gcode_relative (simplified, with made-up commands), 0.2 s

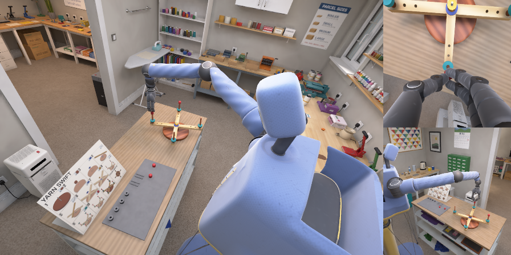R 998 -342 221, -3 -1 -100, -57 82 0, 0, tips 0 -8 176, 15 5 178, -15 7 177. Base. Camera 89 475 1093, 40 -65 -65, -78 -61 13

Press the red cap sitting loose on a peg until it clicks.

G91 G1 X2.9 Y2.0 Z-4.9 A-0.9 B1.2 C-0.4 S0.0
